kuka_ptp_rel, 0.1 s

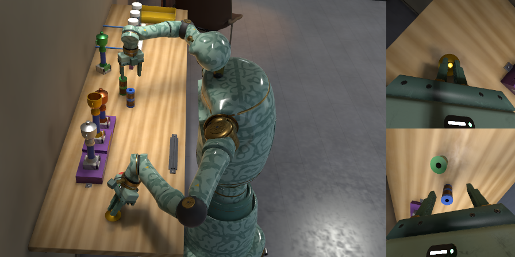R joints 109 70 -89 108 -125 117 59, 480 -370 136, 0 0 -100, -87 -49 0, 74. L joints 79 75 -82 133 75 -100 -58, 466 360 37, 43 25 -87, 49 -87 -1, 14. Torso joints 226. Base. Camera 289 1364 1259, -6 -77 -63, -100 0 9

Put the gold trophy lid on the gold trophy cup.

L: PTP_REL {A1 2.18, A2 0.53, A3 1.47, A4 0.91, A5 4.22, A6 -2.62, A7 0.11}
L: GRIP(0.0)
